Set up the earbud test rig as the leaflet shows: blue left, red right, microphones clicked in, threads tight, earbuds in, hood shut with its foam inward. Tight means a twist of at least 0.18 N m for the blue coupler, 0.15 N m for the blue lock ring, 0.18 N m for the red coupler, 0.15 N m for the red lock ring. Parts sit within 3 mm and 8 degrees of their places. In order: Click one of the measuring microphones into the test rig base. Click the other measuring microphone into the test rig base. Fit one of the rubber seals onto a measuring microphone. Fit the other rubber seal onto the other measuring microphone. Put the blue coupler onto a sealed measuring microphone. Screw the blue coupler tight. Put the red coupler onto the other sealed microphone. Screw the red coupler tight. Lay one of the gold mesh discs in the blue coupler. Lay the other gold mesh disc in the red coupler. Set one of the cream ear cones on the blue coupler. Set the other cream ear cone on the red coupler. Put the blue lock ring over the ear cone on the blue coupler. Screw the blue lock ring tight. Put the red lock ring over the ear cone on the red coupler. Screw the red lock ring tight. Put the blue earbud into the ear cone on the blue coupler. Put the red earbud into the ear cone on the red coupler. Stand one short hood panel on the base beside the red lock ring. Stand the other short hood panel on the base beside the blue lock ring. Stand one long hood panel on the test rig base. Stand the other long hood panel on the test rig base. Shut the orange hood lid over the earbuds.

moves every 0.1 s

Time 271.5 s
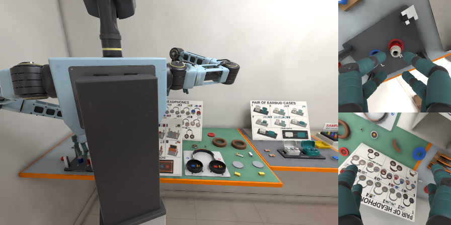C520 R511551482500600500407500463112t519434631i519566631m481566631r481434631e569517437 L385623430499600502586502448025t519521631i519479631m481479631r481521631e332534387

L507472520500469500500
L507484520500454500500
L507493521500446500500e507505516
L508497523500443500500
L509498526500442500500
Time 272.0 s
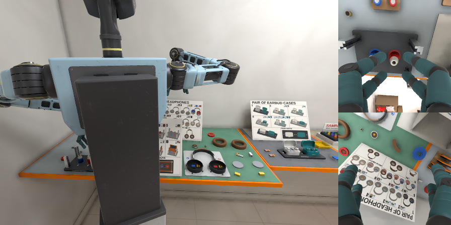C520 R511551482500600500407500463112t519434631i519566631m481566631r481434631e569518437 L387618439498600500600502509025t519521631i519479631m481479631r481521631e334534392

L510499529500441499500
L510499531501441499500
L511500531501441500500
L510499531501441500500
L510499531501441500500
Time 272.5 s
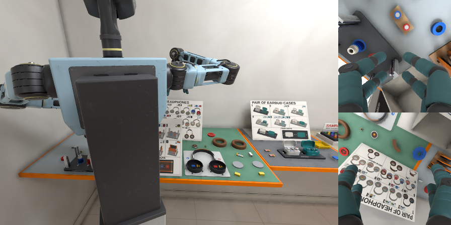C520 R511551482500600500407500463112t519434631i519566631m481566631r481434631e569518437 L391618452499600499563501578025t519521631i519479631m481479631r481521631e340539400

L510499532501441500500e518510520
L511500531501442500500e519508521
L511500531501442500500
L511499530501442500500
L510499530501441500500
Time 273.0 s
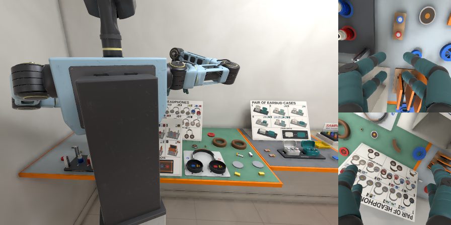C520 R511551482500600500407500463112t519434631i519566631m481566631r481434631e569517437 L396618465500600499488501599025t519521631i519479631m481479631r481521631e347543408

L509500527501441500500
L508502524501442500500
L507504520501444500500
L506507519501447500500
L506517519501457501500
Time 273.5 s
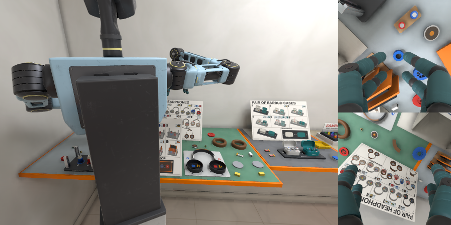C520 R511551482500600500407500463112t519434631i519566631m481566631r481434631e569517437 L399619474500600499422501563025t519521631i519479631m481479631r481521631e354547413

L506531519501473501500
L505540516501487500500
L503541510
L501532504
L500519500
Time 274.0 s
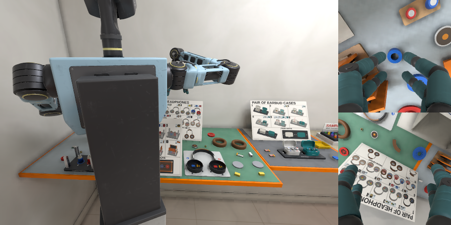C520 R511552482500600500407500463112t519434631i519566631m481566631r481434631e569517437 L401633480501600499412501548025t519521631i519479631m481479631r481521631e364553417

hold
hold
hold
hold
L500508498
L500516498500500501500
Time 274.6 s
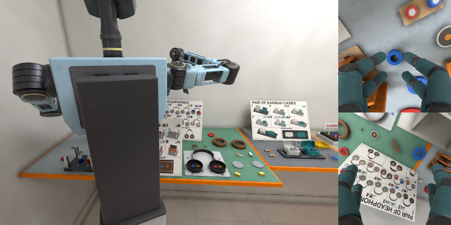C520 R511551482500600500407500463112t519434631i519566631m481566631r481434631e569517437 L400635480500600500413500549025t519521631i519479631m481479631r481521631e365554416

L500522498
L500522498
L499516499501500500500
hold
hold
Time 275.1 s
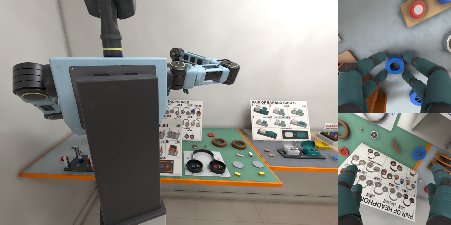C520 R511551482500600500407500463112t519434631i519566631m481566631r481434631e569517437 L401642479500600500413500549025t519521631i519479631m481479631r481521631e369556417

hold
hold
Lt500494500i500505500m500504500r500495500
hold
Lt500494500i500505500m500504500
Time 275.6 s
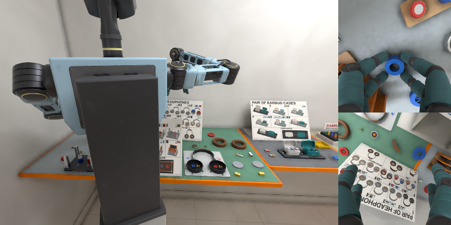C520 R511551482500600500407500463112t519434631i519566631m481566631r481434631e569517437 L400642479500600500413500549017t519516631i519483631m481482631r481517631e369556416

Lt500494500i500505500m500504500r500495500
Lt500494500i500505500m500504500r500495500
Lt500494500i500505500m500504500r500495500
Lt500499499i500505500m500502500r500495500
Lt500497499i500504499m500503499r500497499
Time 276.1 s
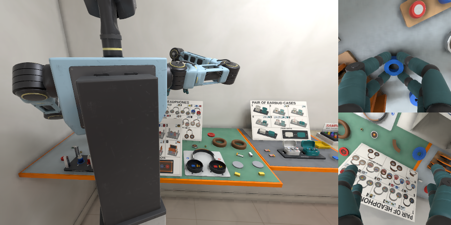C520 R511551482500600500407500463112t519434631i519566631m481566631r481434631e569517437 L400642479500600500413500549007t519511631i519487632m481485631r481512632e369556416

Lt500492496i500511495m500511495r500490495
Lt500487495i500516492m500518492r500483492
Lt500488494i500518491m500519491r500482491
Lm500518492
hold
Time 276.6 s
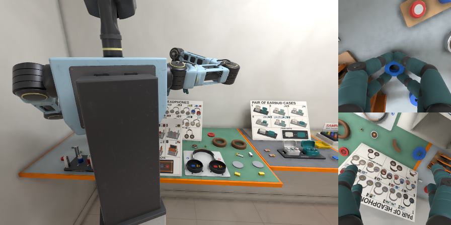C520 R511551482500600500407500463112t519434631i519566631m481566631r481434631e569517437 L400642479500600500413500549000t519504629i519492629m481488630r481511631e369556416

hold
L500498499
L500495499
L500488499
L499480497
L495467490
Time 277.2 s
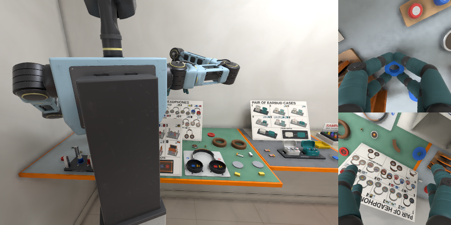C520 R511552482500600500407500463112t519434631i519566631m481566631r481434631e569517437 L401639479500600500413499549000t519504629i519492629m481488630r481511631e367555416

L488457480500498500500
L478460464500492500500
L469469449501485500500
L462481438501480500500
L459487432501479499500
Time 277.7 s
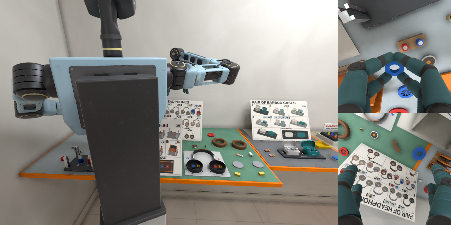C520 R511551482500600500407500463112t519434631i519566631m481566631r481434631e569517437 L391626464499600503406498535000t519504629i519492629m481488630r481511631e349550405

L458491430500480499500
L459492430500480499500
L461493433500481500500e467478438
L464494439500483500500
L473501454499487500500
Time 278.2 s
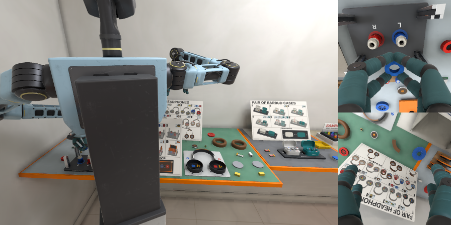C520 R511551482500600500407500463112t519434631i519566631m481566631r481434631e569517437 L376623438499600504401498510000t519504629i519492629m481488630r481511631e334544380

L482507470499492500500
L491509484
hold
hold
hold
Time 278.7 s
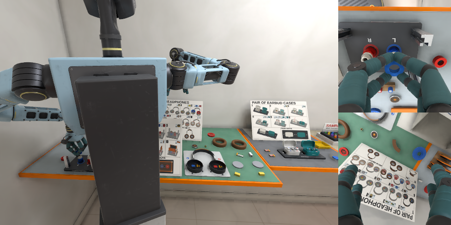C520 R511551482500600500407500463112t519434631i519566631m481566631r481434631e569517437 L372625433499600503400499505000t519504629i519492629m481488630r481511631e332542373

L500500498
hold
hold
L500504499500499500500
L500507500
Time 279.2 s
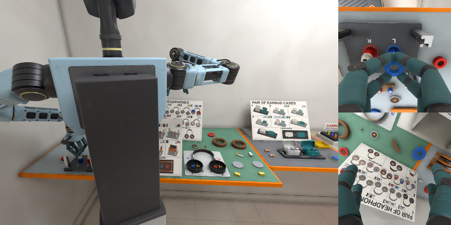C520 R511551482500600500407500463112t519434631i519566631m481566631r481434631e569517437 L372626432499600503400499505000t519504629i519492629m481488630r481511631e332542373

L500509500
L500508499
L500509499501500500500
L501511499
L501514499
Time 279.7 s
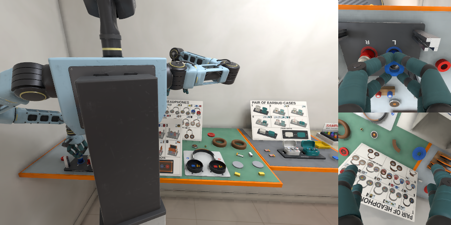C520 R511551482500600500407500463112t519434631i519566631m481566631r481434631e569517437 L372630433499600503400499504000t519504629i519492629m481488630r481511631e332543374

L500514499
L500511499
hold
hold
hold
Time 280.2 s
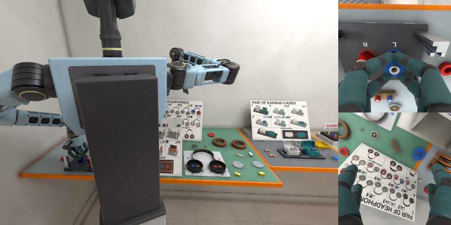C520 R511551482500600500407500463112t519434631i519566631m481566631r481434631e569517437 L372633433499600504400498504000t519504629i519492629m481488630r481511631e333545374

hold
L500501500498500502500t499494497i500512494m500515493r500483492
L501501501496503504500t499495498i500510495m500514494r500485493
L501501501496522504500t499496498i500509496m500512495r500487494
L500501500496543503500i500508496
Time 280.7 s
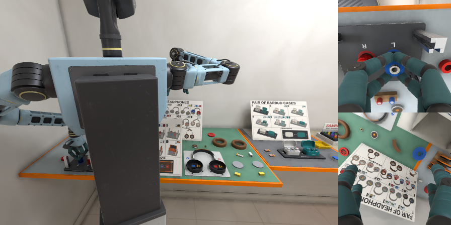C520 R511551482500600500407500463112t519434631i519566631m481566631r481434631e569517437 L373633433496600501401495515000t519505629i519492629m481488630r481512631e334546376

L500501500496561501500i500508497m500510496r500488495e499493510
L500501500496569501500t499496499i500507497
L500501500496573500500i500508497
L500501500497573500500t499496498i500508496
L501501500496574500500
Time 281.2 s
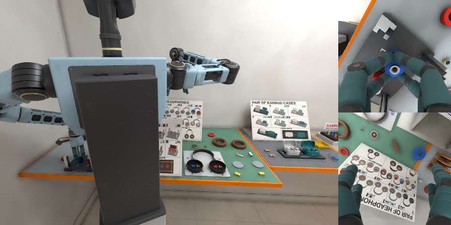C520 R510551482500600500407500463112t519434631i519566631m481566631r481434631e569517437 L372633433496600500452497588000t519505629i519492629m481488630r481512630e333543379

L501501500497574501500t499498499i500506498m500507498r500490497e499492509
L501501499496574501500i500505498r500491497
L501501499497574501500r500491496
L501501499496573501500
L501501499496573501500i500505498m500507498r500492497
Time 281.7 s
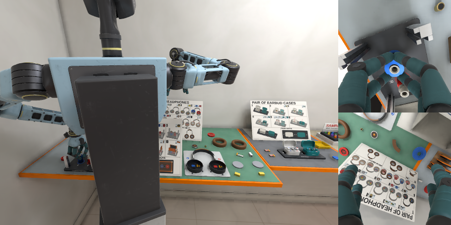C520 R510551482500600500407500463112t519434631i519566631m481566631r481434631e569517437 L372633433495600500548502588000t519505629i519491630m481488630r481512630e333540382

L501501499496573501500t499499500m500506498e499491509
L500501498496574500500i500504498
L500501498497574500500
L500501498497574500500m500506498r500493498e500489510
L500501498497574500500t499500499i500503498m500505498r500494498
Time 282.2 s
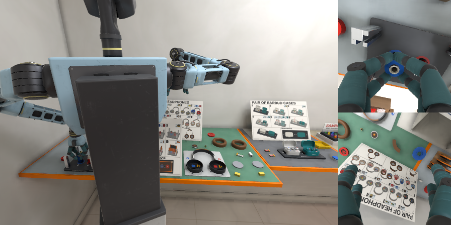C520 R511551482500600500407500463112t519434631i519566631m481566631r481434631e569517437 L373633433495600501600505508000t519505629i519491630m481487630r481512630e332536385

L500501498496573500500t499500500i500502499m500504499
L500501498496573501500t499501500r500495498
L499501498496573501500t499498499i500506498m500508497r500491497
L499501498497574500500t499497499i500508497m500510496r500489496
L499500499496574500500m500511495r500488495
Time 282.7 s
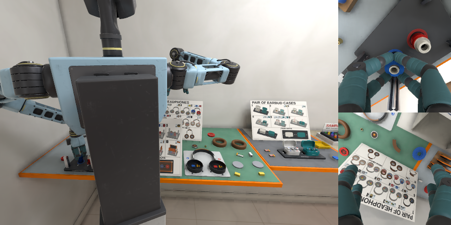C520 R511551482500600500407500463112t519434631i519566631m481566631r481434631e569517437 L373633433495600501561503421000t519505629i519492629m481487630r481512630e333533389

L499500499496574500500t499496498i500508496e501495506
L499500499496574500500i500508497m500510496
L499500499496573500500t499497499i500507497r500489496
L499500499497569500500
L499500499498551501500t499496499i500508497m500511496r500487495
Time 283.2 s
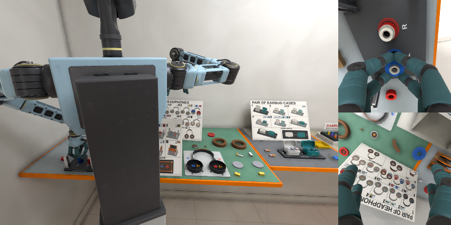C520 R511551482500600500407500463112t519434631i519566631m481566631r481434631e569517437 L373633433496600500468499405000t519505629i519492629m481488630r481512631e333530391

Lm500510496r500488495
Lt499497498i500507497m500509496r500489495
Lt499498499i500505498m500507497r500491496
L499500500500501500500t499500500i500503499m500506498r500492497
Lt499499500
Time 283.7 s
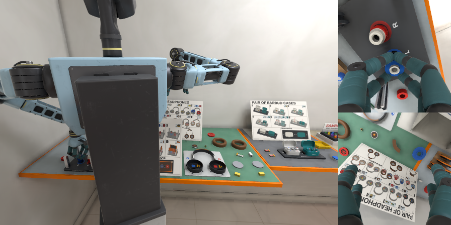C520 R511551482500600500407500463112t519434631i519566631m481566631r481434631e569517437 L373633433495600500452498412000t519505629i519492629m481488630r481513631e333529392

Lt499498499i500505498m500507497r500490496
Lr500491496
L499502500t499499500i500504499m500506498r500492497
L499503500500499500500t499504501i500499500m500502500r500497499
L499504499t499510502i500493502m500497501r500502500
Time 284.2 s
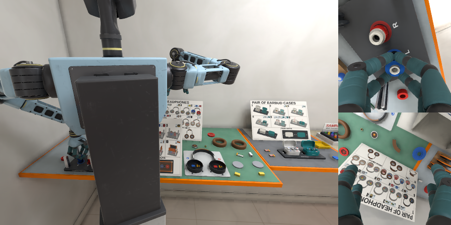C520 R511551482500600500407500463112t519434631i519566631m481566631r481434631e569517437 L373633433495600500452498412000t519507630i519492629m481487630r481513631e333529392

L499504499500498500500t499511502i500491502m500495501r500504500
L499503499501486500500t499511501i500490502m500495501r500504500
L499501499502465500500t500507500i500493501r500503500
L500500499503445500500t500502500i500497500e498506493
L500500498504433500500t500499500i500500499
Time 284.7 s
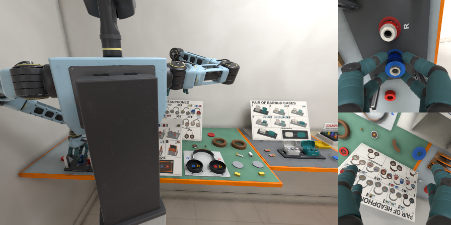C520 R511551482500600500407500463112t519434631i519566631m481566631r481434631e569517437 L373634433495600500488500401021t518519631i519482631m481483631r481518631e333531391

L500499498504429500500i500501500m500501500
L499499499504427500500i500501500m500501500r500499500
L499500499504427499500
L499500499504427499500
L500500499504427499500
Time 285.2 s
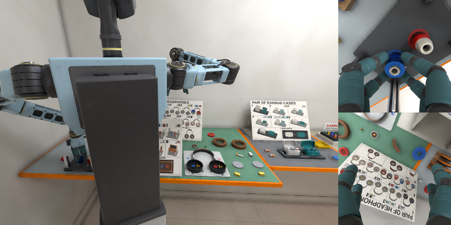C520 R511551482500600500407500463112t519434631i519566631m481566631r481434631e569517437 L372634433495600500576504436018t518517631i519483631m481483631r481517631e333535387

L500500499504427500500e500508493
L500500499504427500500
L499500499504427500500
L499500499504427500500
L500500499504427500500
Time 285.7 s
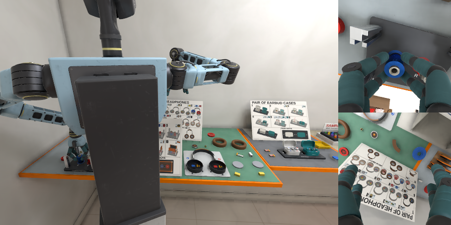C520 R510551482500600500407500463112t519434631i519566631m481566631r481434631e569517437 L373634433495600500596505529018t518517631i519483631m481483631r481517631e333539384

L500500499504427500500
L500500498504427500500m500499500e501508494
L500500499504426500500
L500500499504426499500
L500500499504426499500
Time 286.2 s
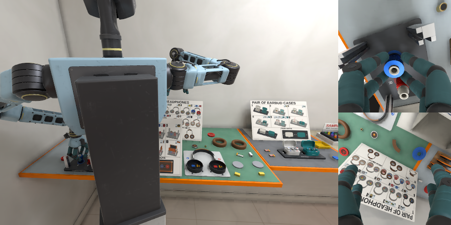C520 R511551482500600500407500463112t519434631i519566631m481566631r481434631e569518437 L373634433495600500527501596018t518517631i519483631m481483631r481517631e333542381

L500500498504427499500
L500500498503427500500e502507495
L500500499503427500500
L500500500503427500500
L499500500504427500500
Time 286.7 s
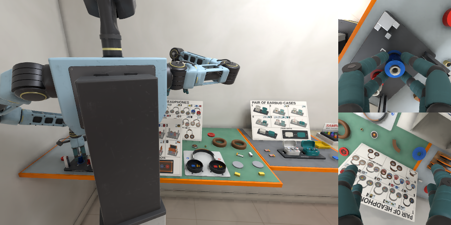C520 R511551482500600500407500463112t519434631i519566631m481566631r481434631e569517437 L373634433495600500434497575018t518517631i519483631m481483631r481517631e334545378

L500500499504427500500
L500500498504427500500
L500500498504427500500e502507494
L499500499504427499500
L499500499503438499500r500501500
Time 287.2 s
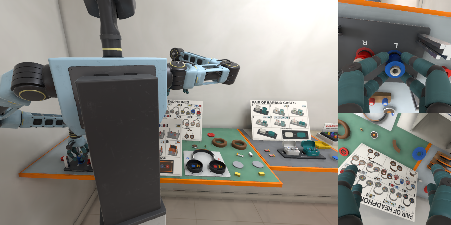C520 R511551482500600500407500463112t519434631i519566631m481566631r481434631e569517437 L373634433495600500401495485018t518517631i519483631m481483631r481516631e335549375

L499499499502460499500
L500500499501480500500
hold
hold
hold
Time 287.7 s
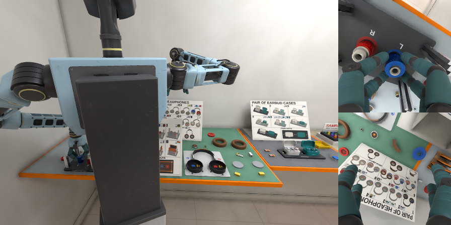C520 R511551482500600500407500463112t519434631i519566631m481566631r481434631e569518437 L373634433495600500408495460017t518517631i519483631m481483631r481517631e336550374

hold
Lt500495500i500505500m500506500r500495500
L500500499500501500500
L500500499500502500500t500495500i500505500r500495500
L500499499500506500500t500499499i500503499m500503499r500498499
L500499499499524500500t500496498i500508497m500507497r500493497
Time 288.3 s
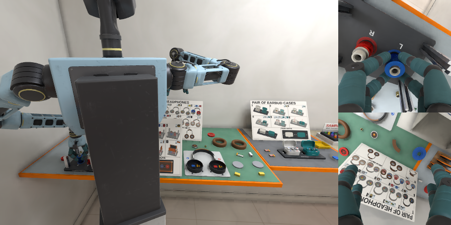C520 R511551482500600500407500463112t519434631i519566631m481566631r481434631e569517437 L373634433495600500408495462010t518513631i519486631m481487631r481513631e336550374

L500499499498544500500t500493496i500513494m500512494r500488494
L500499499497561500500t500492497
L500499499497569500500t500492497i500512494m500512494r500488494e497490508
L500499499497572500500t500492497i500514494m500513494r500487494
L500499499496573500500t500491496i500515492m500515492r500485493
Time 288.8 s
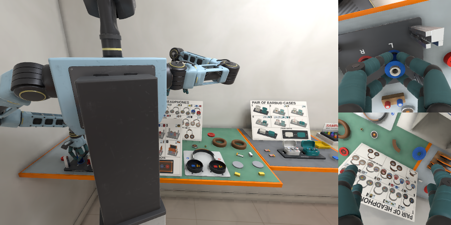C520 R510551482500600500407500463112t519434631i519566631m481566631r481434631e569517437 L373634433495600501406495535004t519510630i519490630m481491629r481510629e335547376

L500498499496573501500m500514493
L500498499496573501500
L499498499497573500500
L499498499497573500500e497489508
L499498499497573500500
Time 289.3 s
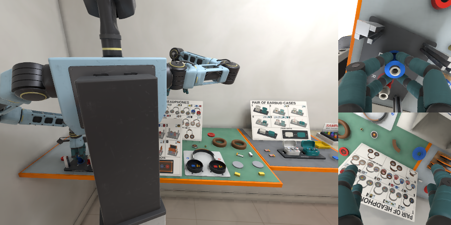C520 R510551482500600500407500463112t519434631i519566631m481566631r481434631e569517437 L373634433495600500478499598003t520509629i519490630m481492629r481509629e334544379

L500498499497573501500
L500498500496573501500
L500498500496573501500
L500498500496573500500
L500498499497573500500e499489510
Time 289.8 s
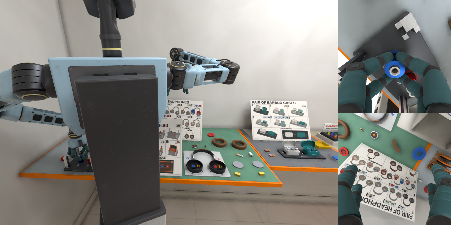C520 R510551482500600500407500463112t519434631i519566631m481566631r481434631e569517437 L373635433495600500570503571002t520509629i519490630m481492629r481509629e333541382

L500498499497573500500
L500498499497573500500
L500498499497573500500
L500498500497573500500
L500498499497573501500
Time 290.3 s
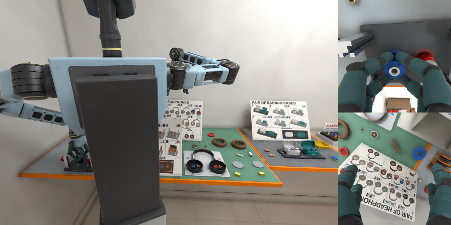C520 R510551482500600500407500463112t519434631i519566631m481566631r481434631e569517437 L373635433496600500598504480002t520509629i519490630m481491629r481509629e333537385

L500498499497573501500
L500498499496573501500e501489512
L500498499496573501500
L500498499496573501500
L500498499496573500500
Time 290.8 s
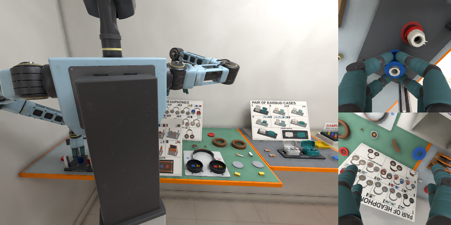C520 R510551482500600500407500463112t519434631i519566631m481566631r481434631e569517437 L372635433495600501537502407002t520509629i519490629m481492629r481509629e333533389

L500498499496573500500e502486513
L500498499496570500500
L500498499498551501500
L500498499499530501500
hold
